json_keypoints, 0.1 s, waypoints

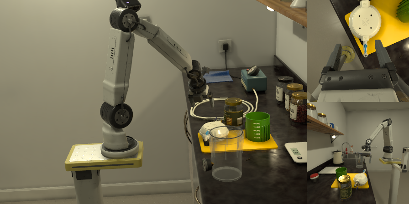R 424 253 177, 18 45 -87, 95 -33 3, 68. Camera 302 -1453 771, -4 95 -32, 100 2 -7
{"arm": {"points": [402.1, 198.8, 281.9, 382.5, 267.3, 175.8, 465.7, 238.7, 178.5]}}

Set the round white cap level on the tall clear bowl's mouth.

{"arm": {"points": [410.1, 192.4, 254.4, 392.0, 262.5, 149.1, 473.9, 230.3, 150.3]}}
